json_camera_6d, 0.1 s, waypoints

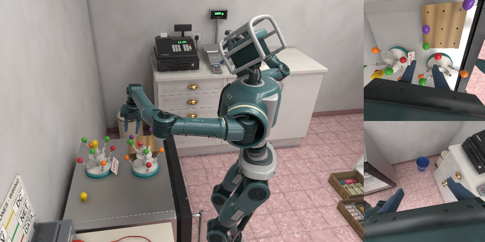R 248 -407 1795, -63 52 58, 1 -74 67, 110. L -243 44 1382, -16 87 47, 98 18 -1, 42. Base. Camera 943, 1 -85 -53
{"right": {"position": [0.248, -0.407, 1.795], "rotation": [-0.774, -0.434, -0.461, 0.012, -0.738, 0.674], "gripper": 0.110}, "left": {"position": [-0.243, 0.044, 1.382], "rotation": [0.090, -0.466, 0.880, 0.984, 0.179, -0.006], "gripper": 0.042}, "base": [0.000, 0.000, 0.000]}

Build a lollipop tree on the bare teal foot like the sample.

{"right": {"position": [0.248, -0.407, 1.795], "rotation": [-0.774, -0.434, -0.461, 0.011, -0.738, 0.674], "gripper": 0.110}, "left": {"position": [-0.243, 0.052, 1.391], "rotation": [0.005, -0.463, 0.886, 0.981, 0.176, 0.086], "gripper": 0.042}, "base": [0.000, 0.000, -0.001]}
